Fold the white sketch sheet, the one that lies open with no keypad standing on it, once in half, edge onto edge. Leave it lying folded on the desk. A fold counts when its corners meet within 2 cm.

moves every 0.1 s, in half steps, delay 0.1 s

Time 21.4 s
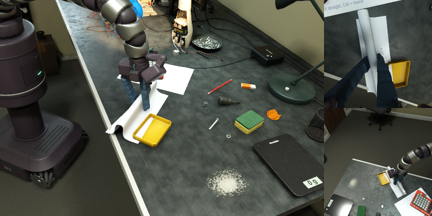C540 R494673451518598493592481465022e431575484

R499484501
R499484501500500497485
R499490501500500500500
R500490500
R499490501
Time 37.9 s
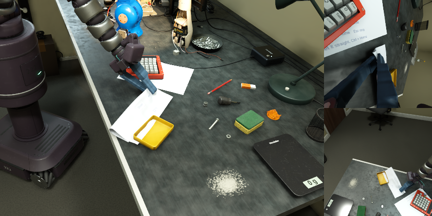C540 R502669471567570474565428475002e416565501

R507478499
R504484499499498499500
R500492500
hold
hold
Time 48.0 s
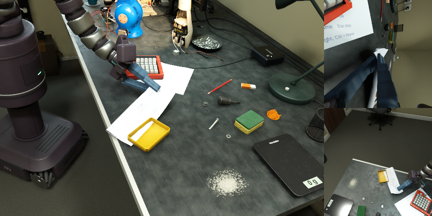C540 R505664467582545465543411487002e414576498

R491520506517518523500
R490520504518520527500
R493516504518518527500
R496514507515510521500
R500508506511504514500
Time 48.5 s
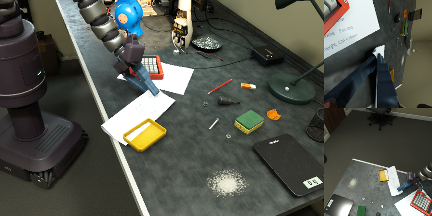C540 R504670468563568462558426465002e424568513

R500502497510502513500
R501502499510500513500
R503502503510498513510
R504498501513498513505
R501502504514496514500
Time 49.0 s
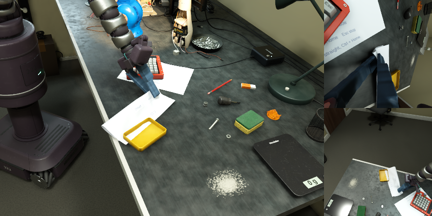C540 R504673468553578466566437459003e426571520

R500498503513498516500
R501494501514498520509
R501492496517498523519
R503488492520500523500
R501478490518500521515
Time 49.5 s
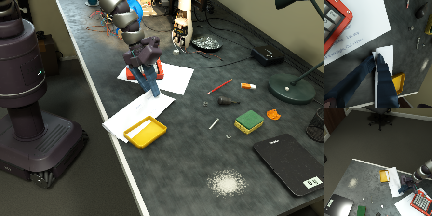C540 R504673470535591477578459453023e428574506

R499464490515500521500
R497454494514500520500e532518441
R487454496515500521500e537518452
R476464501515502524496e540530466
R470478504513502521500e536536476
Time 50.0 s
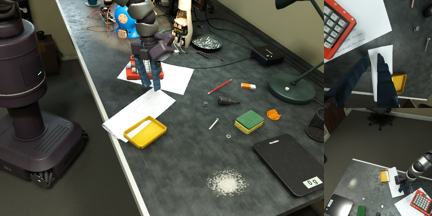C540 R502664472515599492584483449031e436577493

R472488503508502517500e526534489
R479494501e518528490
Re510522493
hold
R499496496
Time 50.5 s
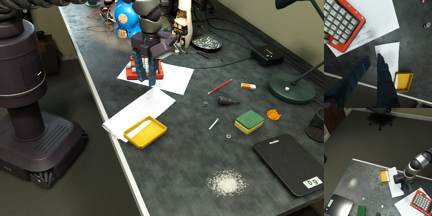C540 R498662474505600497585494448027e438581492

hold
R499498496500500500503e506508497
R493498482500502500503e503492497
R485498462499504499508e494478491
R475496440496508496500
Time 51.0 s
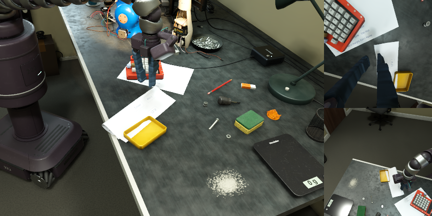C540 R497662472505600498585495447030e439580492

R469498423496508496508
R465502419496508496500
R467508426496506496503
R471512439496504496500
R475518455496502496500
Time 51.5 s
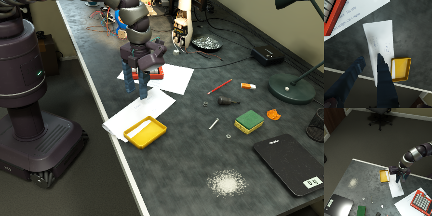C540 R490664452508600495581490442046e432575483

R485526476496502496500
R492528491497500497495
R497524500
R496518501500500503490
R496510504503500506500
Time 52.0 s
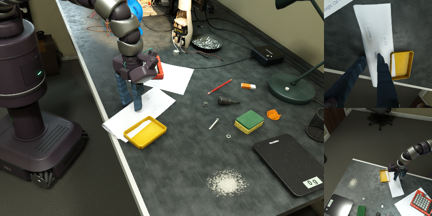C540 R486671445511599493580487442041e429576479

R496506504504500504492
R499502501503500503500
R499498501503500503494
R497500503
R497502503500500503500
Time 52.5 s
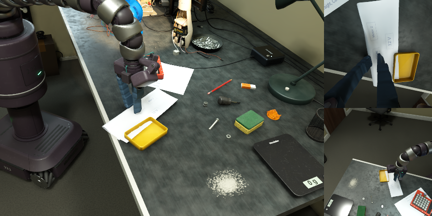C540 R486673446507600496581492441019e431581477

R499500501499500501495
R500500500500500500500
hold
hold
hold
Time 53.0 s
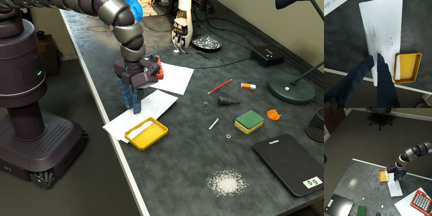C540 R486674446506600496581493441014e432582477

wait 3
R501486499
R503474494499502499500
R499466482497502497500
R490464467497502497496
R478474449
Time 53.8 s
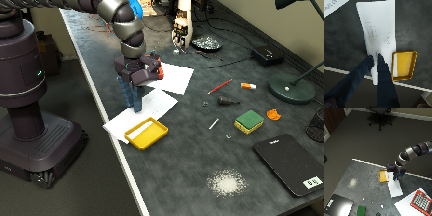C540 R486670444507600495580491441014e431581477

R468488436499500499500
R469500438
R475510449
R486526469
R492534483499500499503
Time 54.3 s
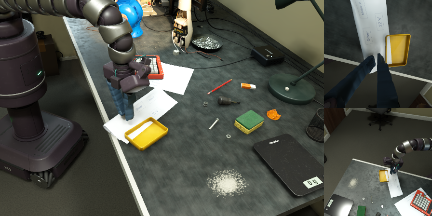C540 R479669427508600494580490440010e426587466

R497526494499500499503
R500516500499500499495
R500512503
R497504503
R499500501
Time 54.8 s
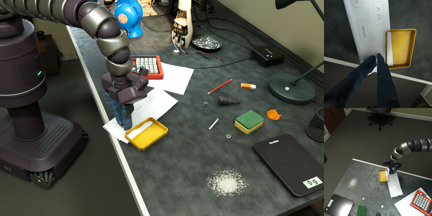C540 R479676426509599494580489441006e426588465

hold
hold
hold
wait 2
R499496504
hold
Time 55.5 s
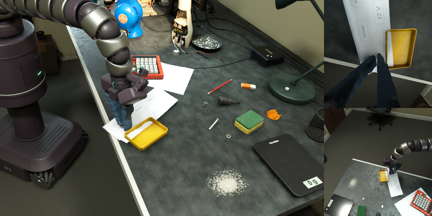C540 R479676426509599494580489441006e426588465

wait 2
R500498503
R500500503
R497500503
R494500506
R493500507
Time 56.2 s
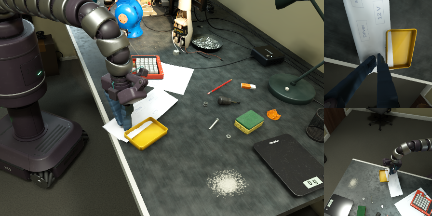C540 R479676426509599494580489441006e426586466

R491500508
R491500508
R493500507
R494500506
hold
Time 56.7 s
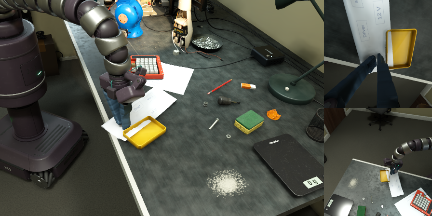C540 R477676427509599493580489441006e425584467

hold
hold
R496490501500500500504
R494478503500500500516
R496466501499500499500
R500464500497500497523
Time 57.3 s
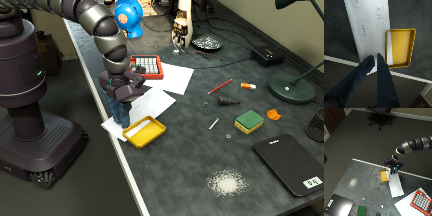C540 R477673427509599493580488441022e424580467

R504472496497500497500
R510484490497500497533
R514492486497500497500
R514494486497500497536
R516494487496500496500
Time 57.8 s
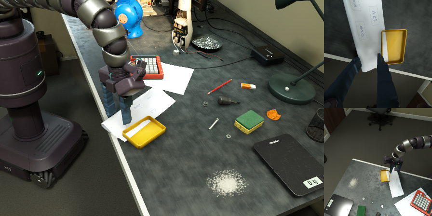C540 R479669425512599491579485441065e424580467

R514494489497500494531
R511494492497500494500
R509494492
hold
hold
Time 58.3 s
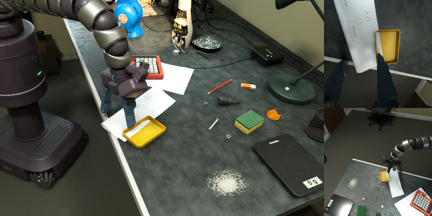C540 R482668422515598489579481441106e425583466

hold
hold
R500500500499504499500
R500504497499510499503
R500512497500510500500
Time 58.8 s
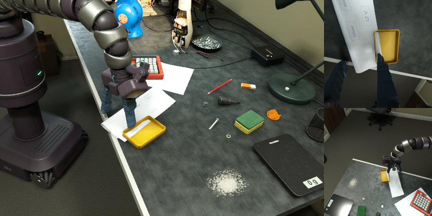C540 R483669421516598489578481440106e425583466

R499520499500508500497
R497520500
R496512504500500503493
R496504504503500506500
R494500506504500504493
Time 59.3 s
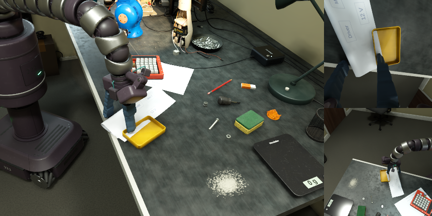C540 R482673421514598488574481436099e426586466

R496498504503500503500
R496494504501500501495
R497494503
R497490503
R497488503
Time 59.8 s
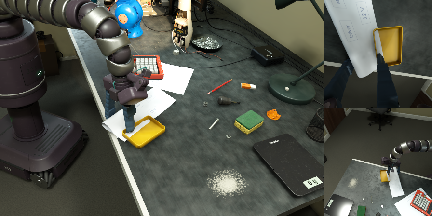C540 R482674421512599490575485435087e427590465

R497488503500500500496
R499488501
R500490503
hold
hold
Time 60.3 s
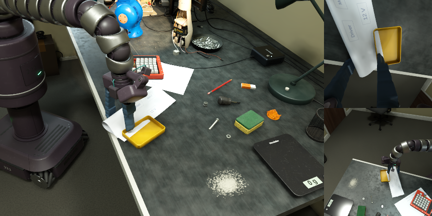C540 R481672422512599491575485435083e426589465

R499496501
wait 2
R499494501499500499507
R501490501497500497515
R501480504496500496500
R503476511496498496493
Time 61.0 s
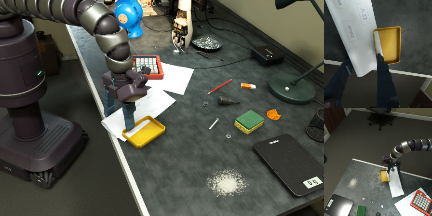C540 R482671421513599490575483436098e426587465

R507468524493496493500e484446524
R510464541490496490480e480432539
R515468558490496487500e487430558
R525476574490496487485
R526480581492496489500
